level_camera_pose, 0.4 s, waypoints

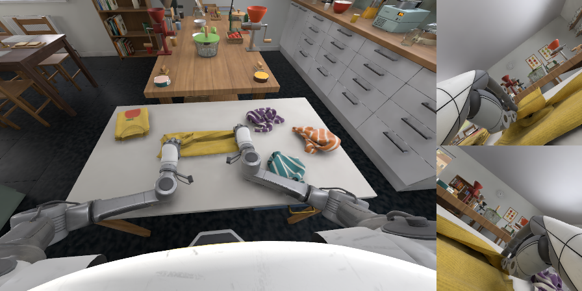R 96 577 522, -6 69 72, -6 -72 69, 0, tips 18 46 132, 25 61 136, 6 59 135, -11 55 132. L -195 560 426, -6 63 78, 7 78 -62, 0, tips 19 -49 132, 25 -62 136, 6 -55 134, -11 -54 131. Base. Camera 1414, 0 80 61, 100 0 0
R524644381494569572494428569000t500500500i500500500m500500500r500500500 L451640356494563578507578438000t500500500i500500500m500500500r500500500 B500500500

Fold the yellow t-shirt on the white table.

R524644381494570571494428569000t501513495i498489496m500496498 L451640357t501489495i498511496m500502499
